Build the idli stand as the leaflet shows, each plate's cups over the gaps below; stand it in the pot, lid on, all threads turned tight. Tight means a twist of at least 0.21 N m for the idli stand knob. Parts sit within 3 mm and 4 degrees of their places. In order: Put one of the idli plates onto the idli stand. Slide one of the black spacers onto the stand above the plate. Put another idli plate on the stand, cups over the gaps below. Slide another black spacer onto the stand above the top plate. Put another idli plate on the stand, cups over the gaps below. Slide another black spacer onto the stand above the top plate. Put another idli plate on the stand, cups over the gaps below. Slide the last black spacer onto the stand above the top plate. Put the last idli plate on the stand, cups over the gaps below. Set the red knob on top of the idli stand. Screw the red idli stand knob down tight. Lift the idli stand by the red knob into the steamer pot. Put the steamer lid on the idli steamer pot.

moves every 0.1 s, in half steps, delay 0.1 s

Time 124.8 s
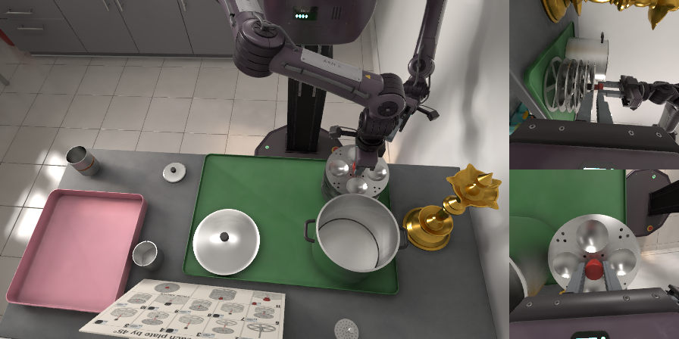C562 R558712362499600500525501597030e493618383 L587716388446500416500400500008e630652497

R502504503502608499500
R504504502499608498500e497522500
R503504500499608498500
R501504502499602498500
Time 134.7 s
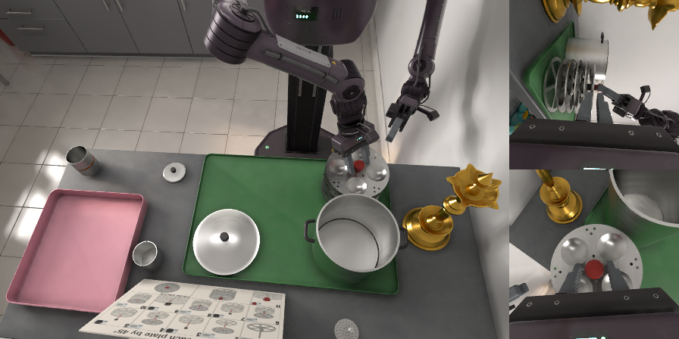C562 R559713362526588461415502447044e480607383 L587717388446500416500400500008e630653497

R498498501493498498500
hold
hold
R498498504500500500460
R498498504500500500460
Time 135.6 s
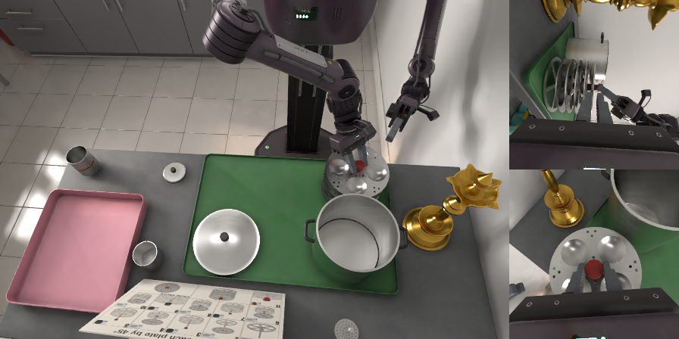C562 R559712361529585456416500445030e480607383 L587717388446500416500400500008e630653497

R500498503
R500486503
R500472503
R500454500
R498438504
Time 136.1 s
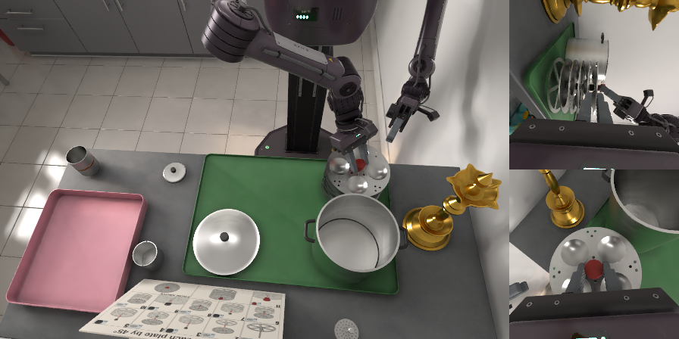C562 R559709361529585457417500445030e479606383 L587717388446500416500400500008e630653497

R498422504
R498412501e483450514
R498404501e484446518
R498400501e481446521
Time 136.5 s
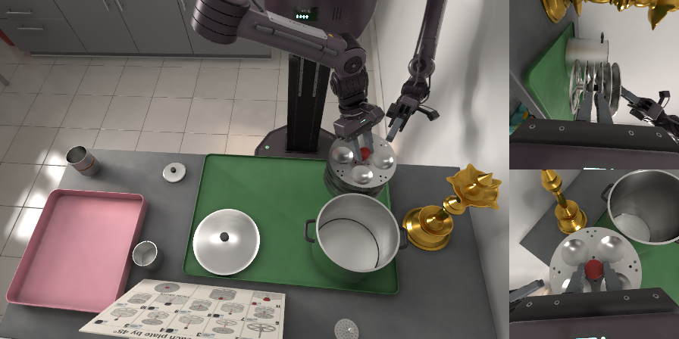C562 R559693362529585457417500445030e476597385 L587717388446500416500400500008e630652497

R498398501e480448523
R498400497496498498500e477454523
R497410490496494498500e473462521
R493422482499492498500e472470520
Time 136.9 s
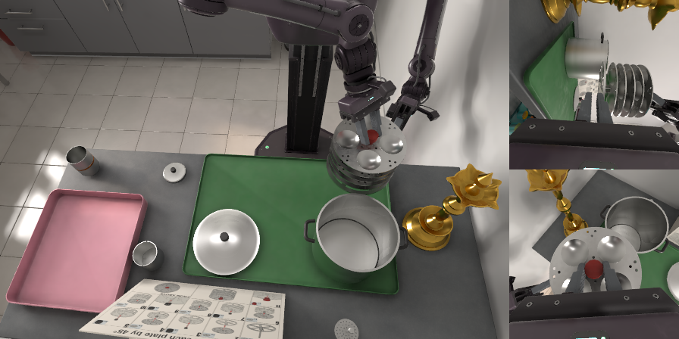C562 R559670361530585457418500443030e469584391 L587717388446500416500400500008e630652497

R494442479499492498500e476482514
R493460482499492498500e482490509
R497478492e491496505
Re498498501
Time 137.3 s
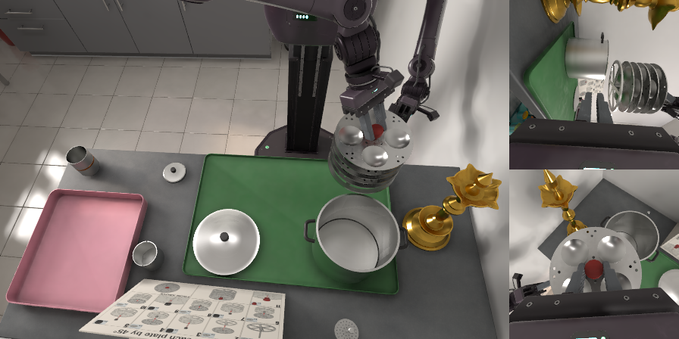C562 R558662357532585459421500439030e466581393 L587717388446500416500400500008e630653497

hold
R498492504
R497494502499500498500
hold
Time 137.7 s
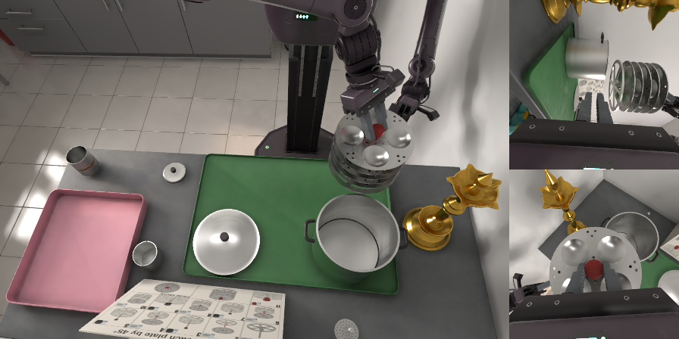C562 R558662357532585458421500439030e465581393 L587717388446500416500400500008e630652497

R495494504
hold
hold
R495494484
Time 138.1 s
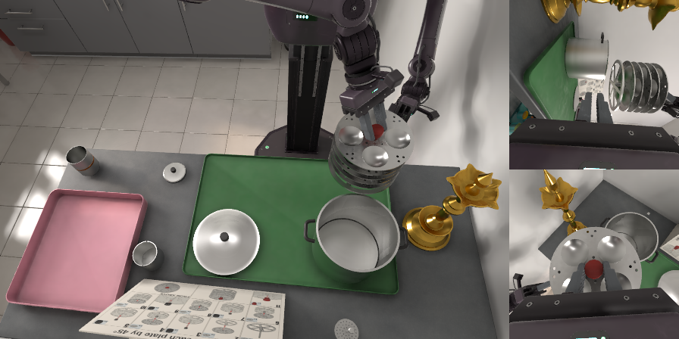C562 R558662356532585458421500439030e465581393 L587717388446500416500400500008e630652497

R490494459
R483494434
R479496419
R478494408e504512492
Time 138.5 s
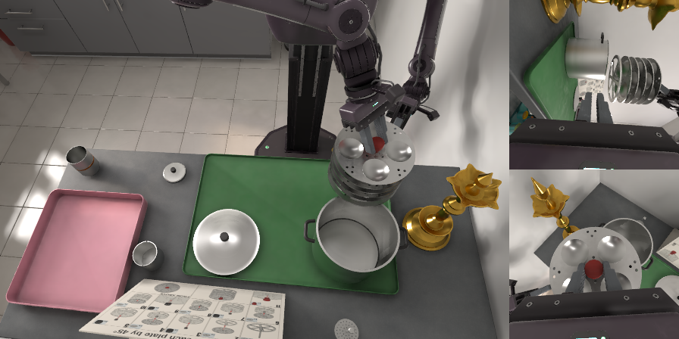C562 R556662345532585459421500439030e464583392 L587717388446500416500400500008e630652497

R478492408e509510493
R479492412e515514490
R481492418e520516489
R483490434e518514491
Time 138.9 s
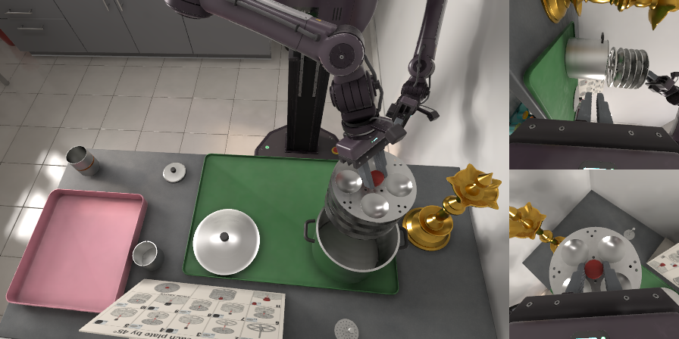C562 R552662322532585459421500439030e467587389 L587717388446500416500400500008e630652497

R487492454e517510492
R491492469e513508494
R494494479e512506496
R494504489497500500500e509508495
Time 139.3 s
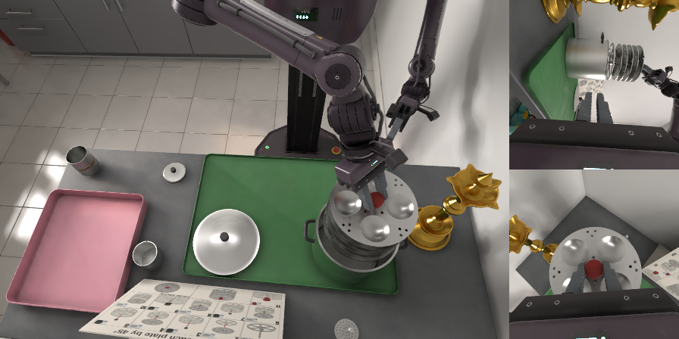C562 R550662313532585459421500439030e469588388 L587717388446500416500400500008e630652497

R495514497e505512493
R496518501e505512493
R497518502
R497524505
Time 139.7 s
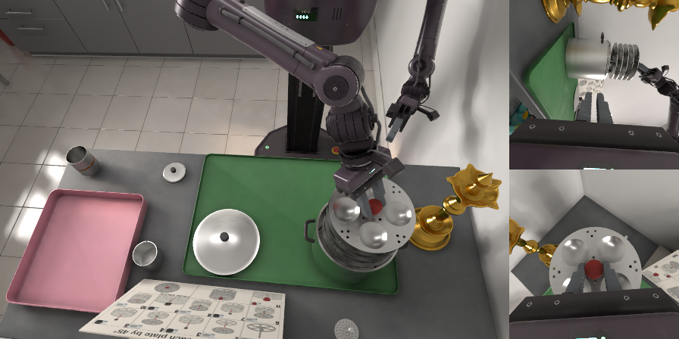C562 R550667311532585458421500439030e470591387 L587717388446500416500400500008e630652497

R497532505
R498548504
R498564504
R497574505
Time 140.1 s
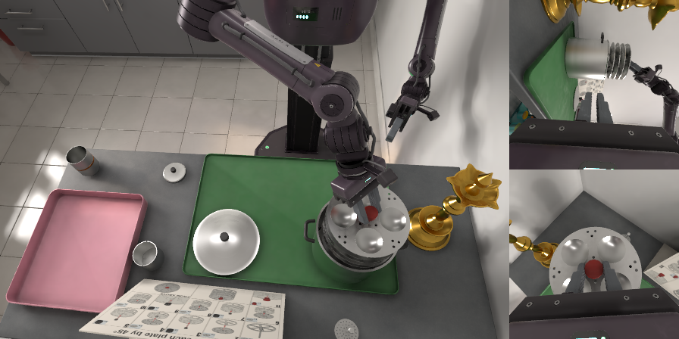C562 R550680312532585458421500439030e470598385 L587717388446500416500400500008e630652497

R497576505
R498576507
R497576505
R498568504
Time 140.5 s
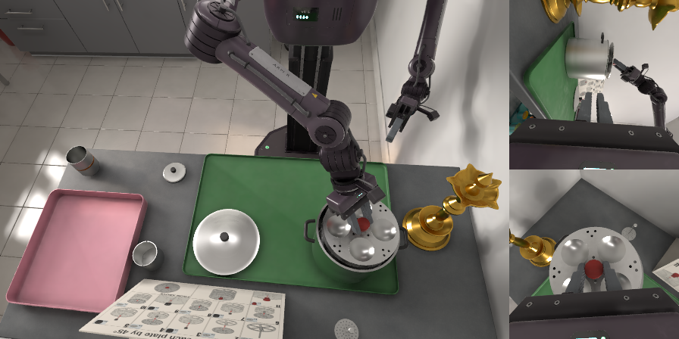C562 R550696312532585458421500439030e471605383 L587717388446500416500400500008e630652497

R498558504
R499542506
R497530505
R497510502
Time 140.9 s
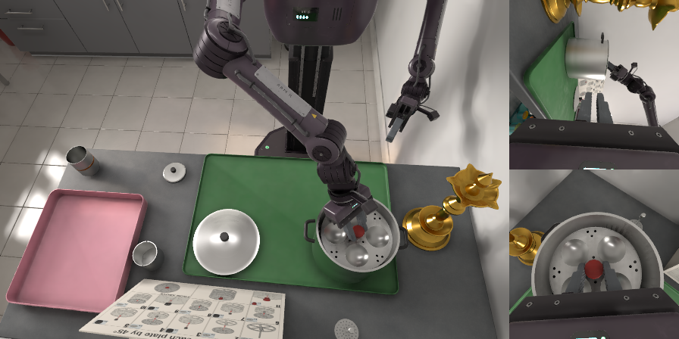C562 R550709312532585458421500439030e473614382 L587717388446500416500400500008e630652497

R497498505
hold
hold
hold
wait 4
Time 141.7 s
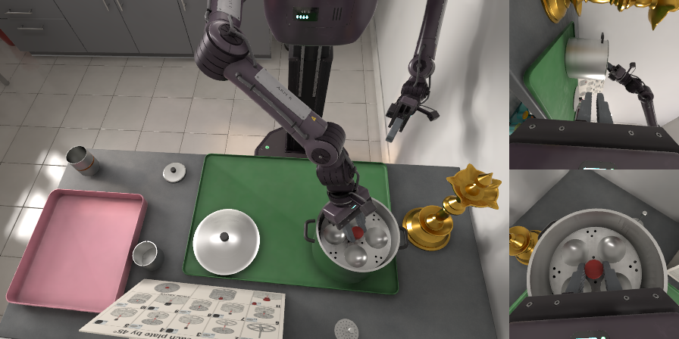C562 R550710312532585458421500439030e474616382 L587717388446500416500400500008e630652497

R495496504
R494498505
R494500505
R497500502
hold
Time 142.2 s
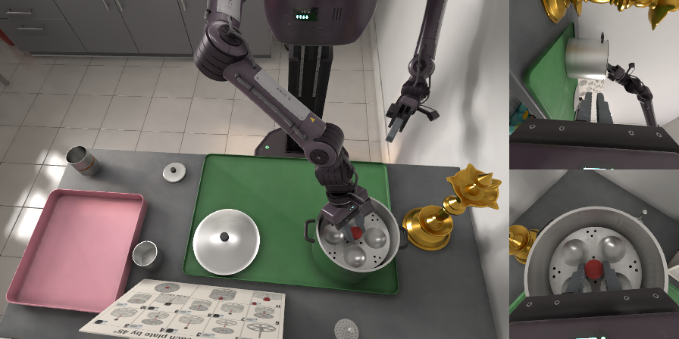C562 R549711312532585458421500439030e473616381 L587717388446500416500400500008e630652497

hold
hold
R498500504500500500520
hold
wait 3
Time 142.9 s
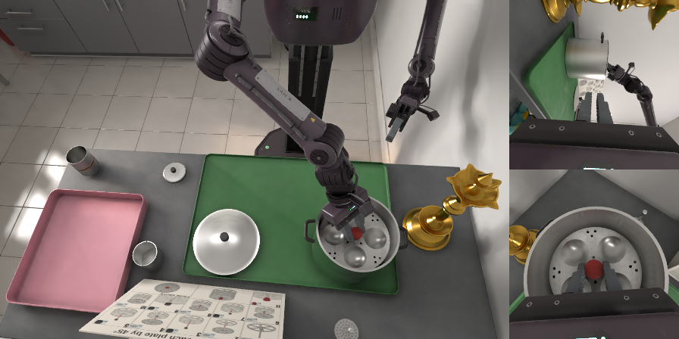C562 R549711312532585458421500439030e474617381 L587717388446500416500400500008e630652497

R497500502
hold
hold
R497488505e503488500
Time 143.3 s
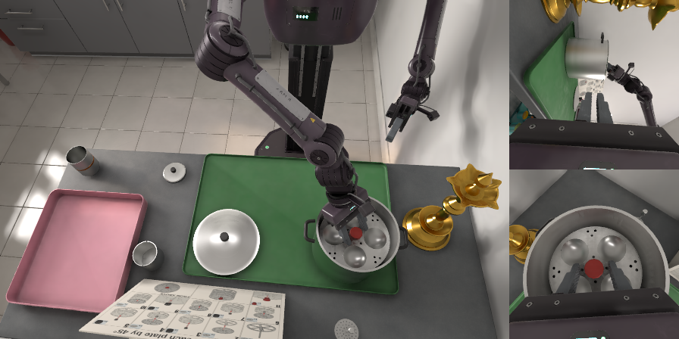C562 R549712312532585458421500439050e474617381 L587717388446500416500400500008e630652497

R493470508
R493450508
R495434507
R478434507500502500500
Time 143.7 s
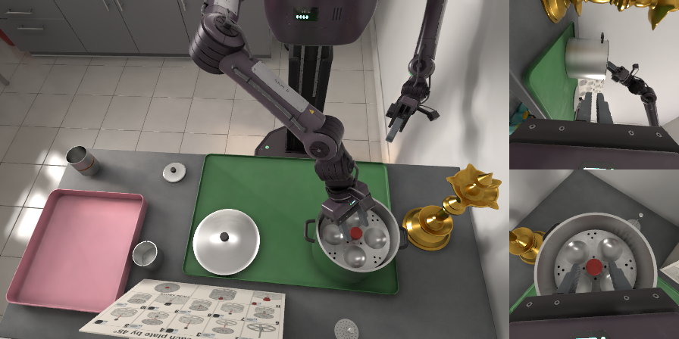C562 R548702313532585458421500439050e471610382 L587717388446500416500400500008e630652497

R446446510500504500500
R418464512500506500500
R403484513502508499500
R396496514502510499500e427484525
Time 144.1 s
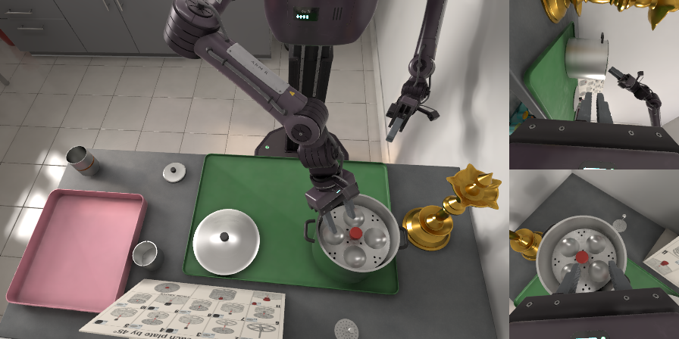C562 R533694315531585457418500443050e456603386 L587717388446500416500400500008e630652497

R396500514501510502500
R399502514501510502500
R399506514500508500500
R398512513500508500500
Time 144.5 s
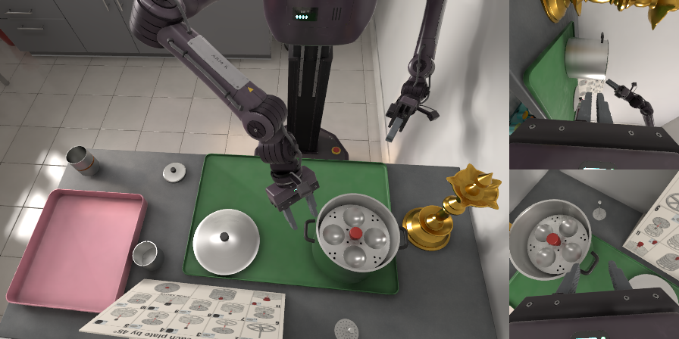C562 R513695317527585455414500448050e445601391 L587717388446500416500400500008e630653497

R396520514500510500500e432526536
R400530516500510500500e436532538
R403538516501508502500e442540539
R406542514501508502500e450540537
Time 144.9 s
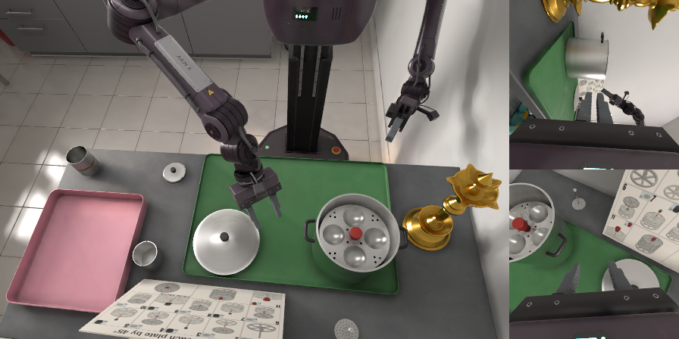C562 R490700320524585453411500454050e429605399 L586717388446500416500400500008e630652497

R409546514500508500500e456538538
R412550514500508500500e460544537
R413550513500508500500
R419554514500508500500
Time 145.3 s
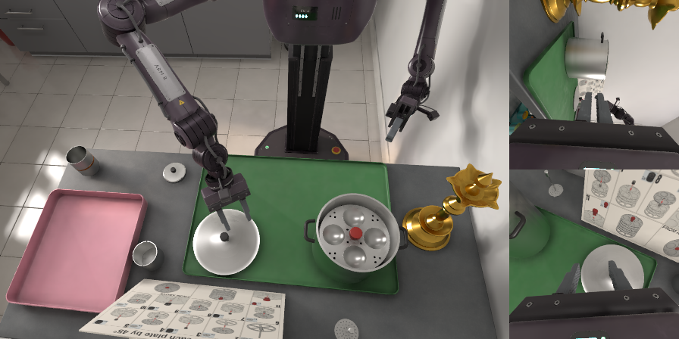C562 R470711322521585453408500460050e419614408 L586716388446500416500400500008e630652497

R432558511500506500500e483534521
R455554508500504500500e492538512 Le500504500
R481544505
R497528502
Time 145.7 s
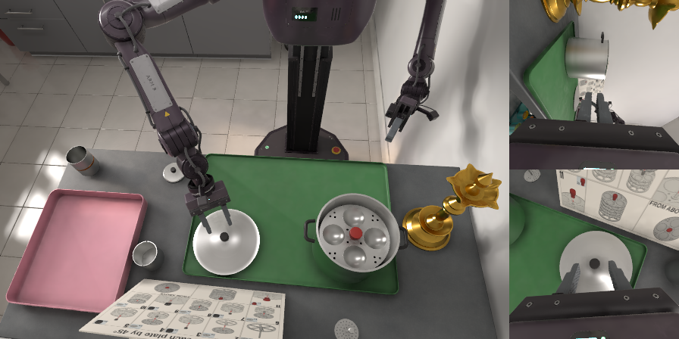C562 R457724324519586452407500463050e415623413 L586716388446500416500400500008e630652497

hold
hold
hold
hold
hold
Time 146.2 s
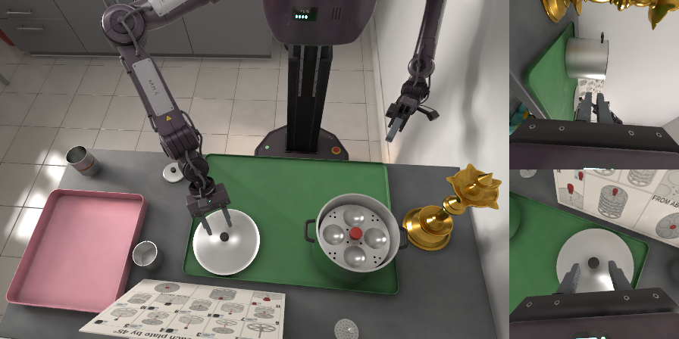C562 R457726324519586452407500463050e415623412 L586716388446500416500400500008e630653497

R501500502
R503500500
hold
hold
hold
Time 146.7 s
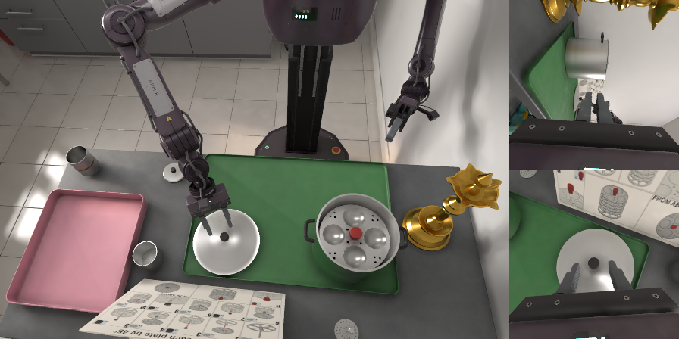C562 R458726323519586452407500463050e415624412 L586717388446500416500400500008e630653497

R503518498
R505536493
R505542491
R504540489
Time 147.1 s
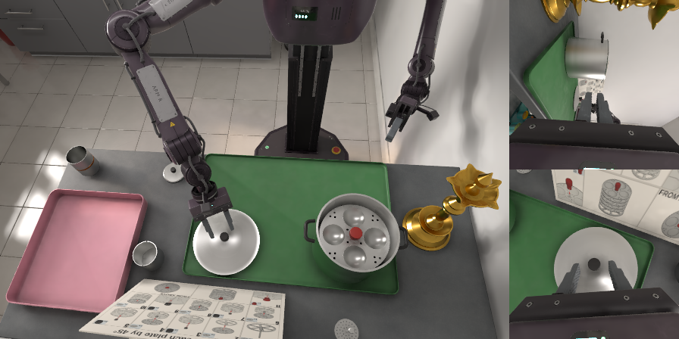C562 R458733322519586452407500463050e418627409 L586717388446500416500400500008e630653497

R505534491
R505526493
R502512496
R501502502
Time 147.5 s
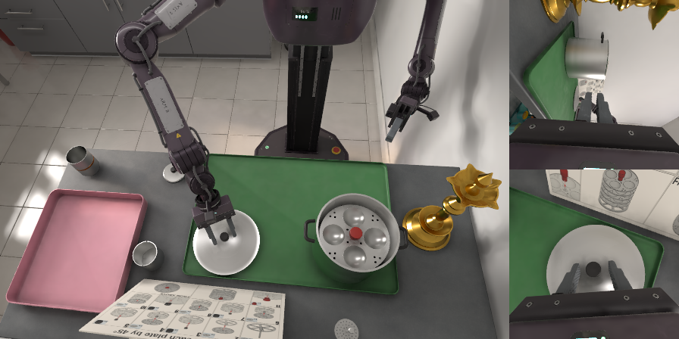C562 R459739320519586452407500463050e421631407 L586717388446500416500400500008e630653497

hold
R500498503501500502462
hold
R500498500500500500500
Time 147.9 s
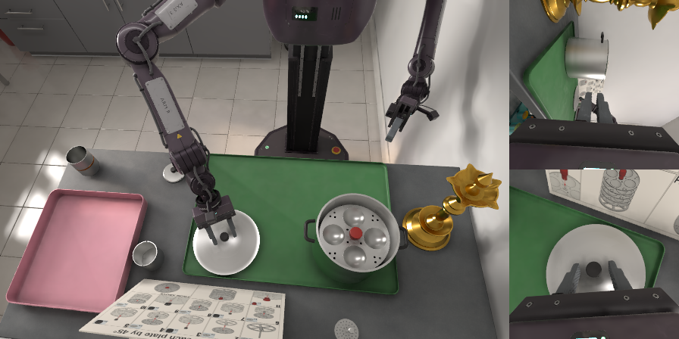C562 R459739320519586452407500463050e421631406 L586716388446500416500400500008e630653497

hold
R500500503
hold
R500496503
R500478503
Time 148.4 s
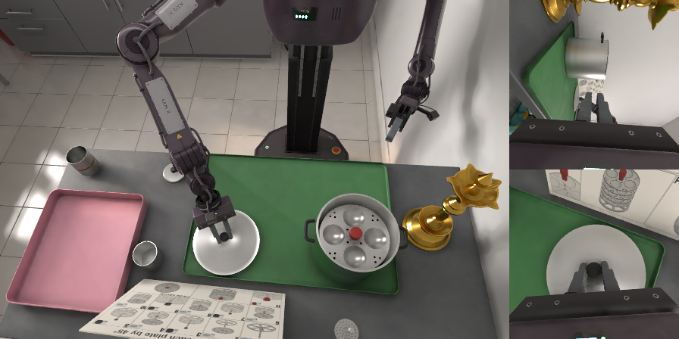C562 R459739320519586452407500463025e421631406 L586717388446500416500400500008e630653497

R501454502
R507436499
R516426500
R527416499
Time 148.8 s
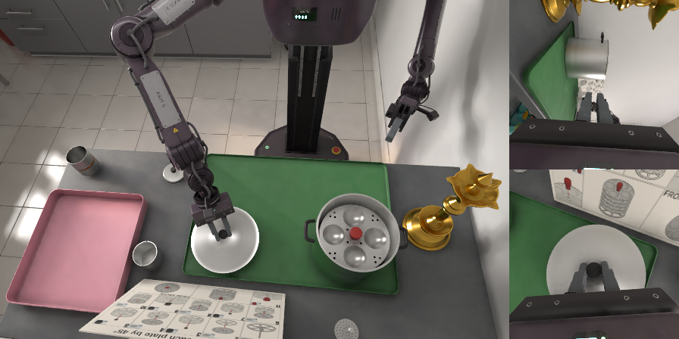C562 R460729320519586452407500463025e418625409 L586716388446500416500400500008e630652497

R540408496e497458500
R545406495e505458493
R547404495e508458491
R550408496
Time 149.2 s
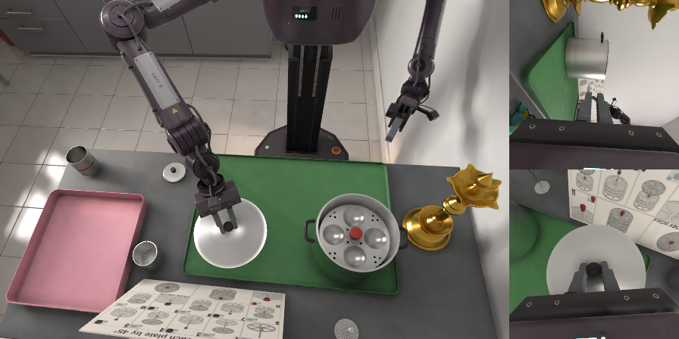C562 R468709319519586452407500463025e418616409 L586717388446500416500400500008e630653497

R556412496
R569424496
R582438494
R592460490
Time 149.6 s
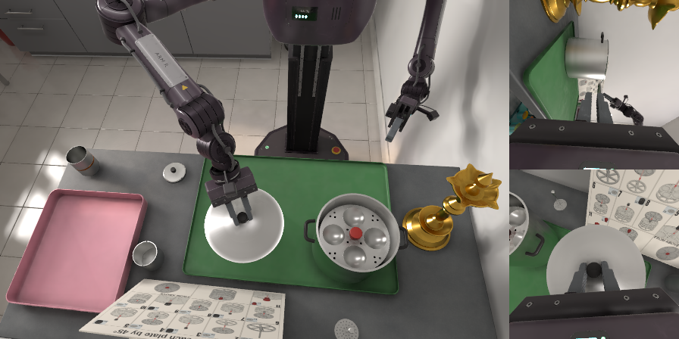C562 R482692318519586452407500463025e423609404 L586716388446500416500400500008e630652497

R599476490e560486450
R603488492e567490449
R603494492e571500451
R602498493e576502455
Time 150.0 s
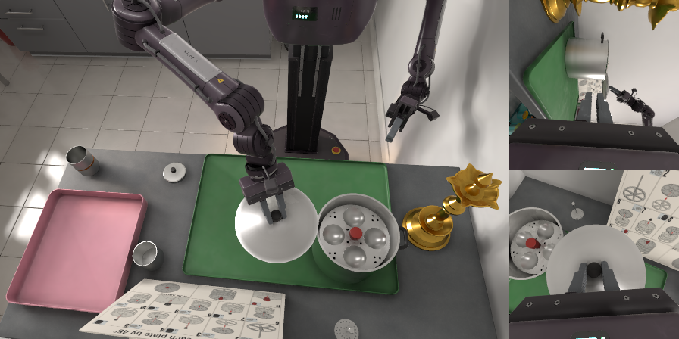C562 R504688316519586453407500463025e438607393 L587717388446500416500400500008e630652497

R602498493e580502459
R602496493e584504464
R599496493e588506469
R596496492e590506475
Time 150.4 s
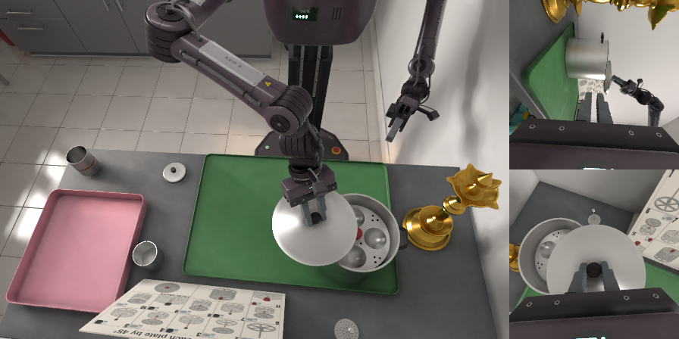C562 R527688313519586453407500463025e456608385 L587717388446500416500400500008e630653497

R593498495
R576500496
R554506498
R527514499
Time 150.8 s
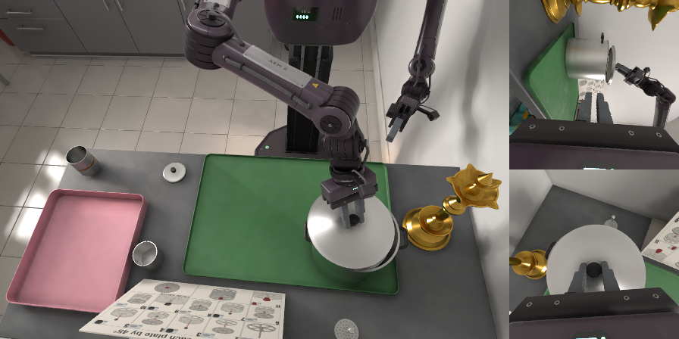C562 R546688312518586453407500463025e473610382 L587717388446500416500400500008e630652497

R507522502
R497514502
hold
R498496501
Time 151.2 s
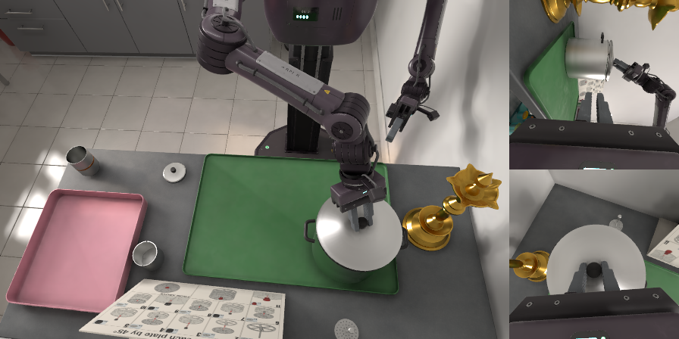C562 R549692311519586452407500463025e474612382 L586717388446500416500400500008e630652497

hold
R500498503
R498506504
R498512504
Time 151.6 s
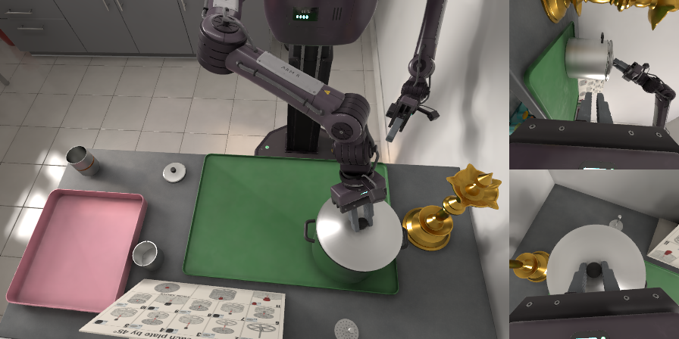C562 R549692311519586452407500463025e474612382 L587717388446500416500400500008e630652497

R498514504
R500512503
R498508504
R498500504
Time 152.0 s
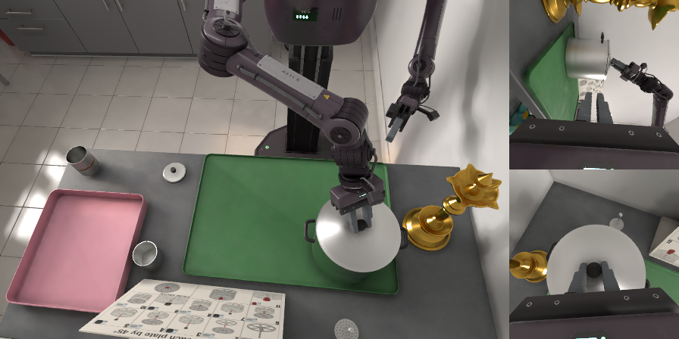C562 R549696311519586452407500463025e475614382 L587717388446500416500400500008e630652497

hold
hold
R497502502500500500530
hold
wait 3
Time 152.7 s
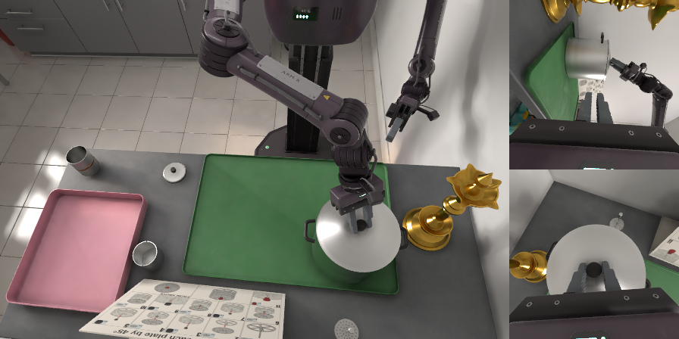C562 R549696311519586452407500463035e475614382 L587717388446500416500400500008e630653497

hold
R500496503
hold
R497488505
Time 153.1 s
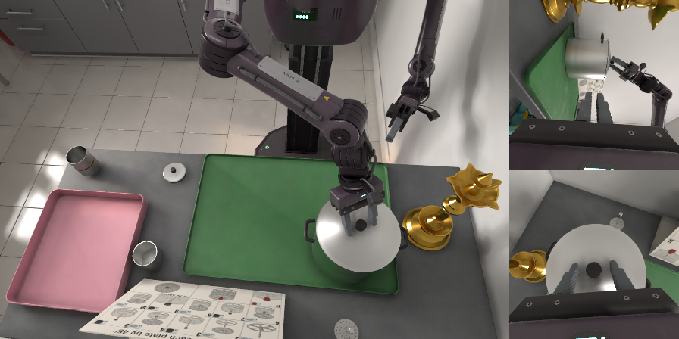C562 R549696311519586452407500463055e475615382 L587717388446500416500400500008e630652497

R495472509
R491458515
R488448520
R481450531
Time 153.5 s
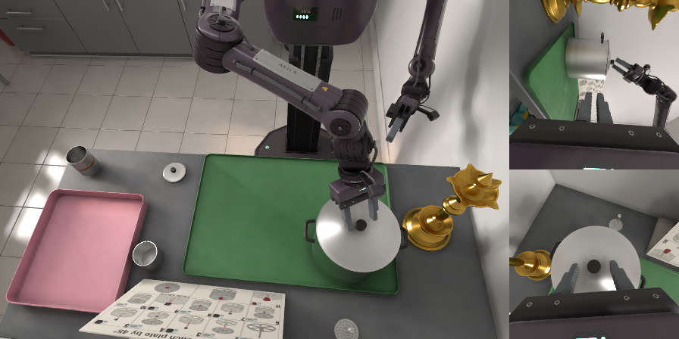C562 R548690313519586452407500463055e472612382 L587717388446500416500400500008e630652497

R468458543
R457470555
R446478564
R444484565
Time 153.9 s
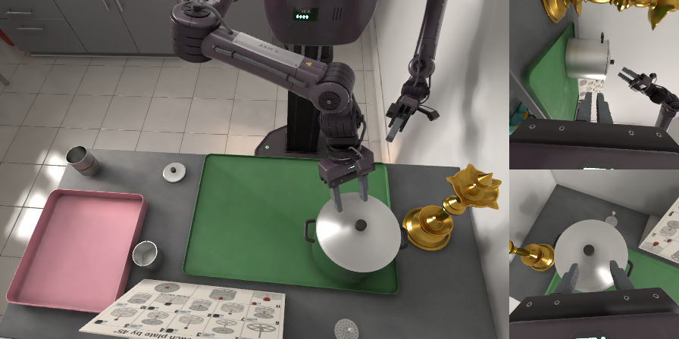C562 R539681325519586452407500463055e458605385 L587717388446500416500400500008e630652497

R448486560e441484522
R459490548
R472494535
R483494521
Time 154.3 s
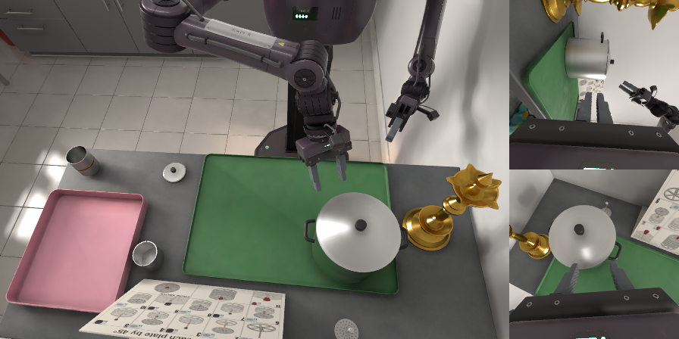C562 R530679335519586452407500463055e448603389 L587717388446500416500400500008e630652497

hold
R498500504
hold
hold
